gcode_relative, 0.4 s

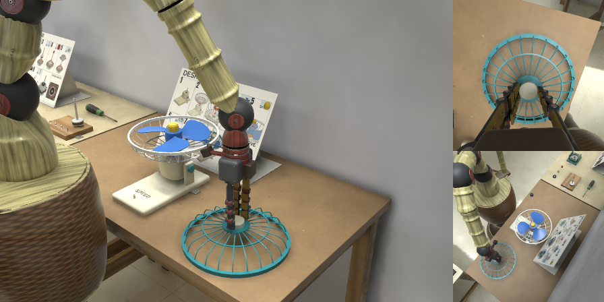R 451 -295 78, 0 0 -100, -87 -49 0, 41. Camera -146 -1129 779, 50 74 -45, 82 -57 0

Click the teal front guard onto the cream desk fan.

G91 G1 X1.1 Y3.6 Z63.4 A0.0 B0.0 C0.0 S29.7
